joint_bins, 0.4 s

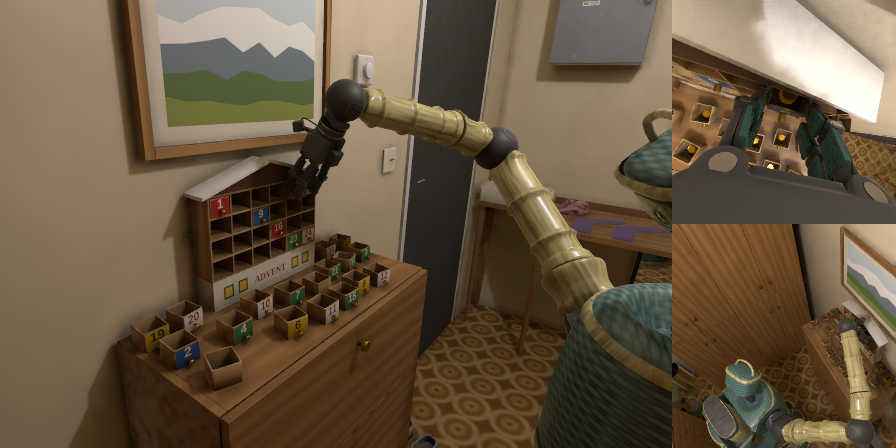R joints 143 43 67 97 -78 -89 64, 750 -244 244, 47 -15 -87, -29 -96 1, 49. Torso joints 387. Camera 368 634 468, 30 -90 -32, -94 -33 3

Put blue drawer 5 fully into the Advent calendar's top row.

128 128 128 128 128 128 128 140 128
